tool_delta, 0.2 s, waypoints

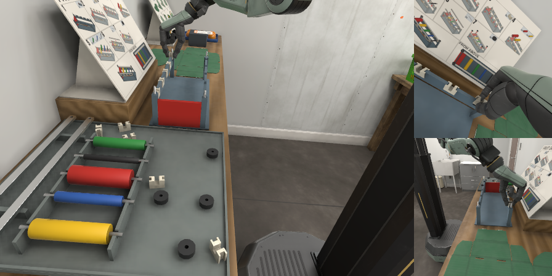R -121 292 1026, -5 100 0, -100 -5 8, 1, tips 20 41 149, 22 67 150, 8 54 76, -13 52 67. Base. Camera 1268, 4 55 83, 100 -8 0

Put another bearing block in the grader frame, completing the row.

R500500505500500500499t502512496i502488496m500499500r500500500 B500500500
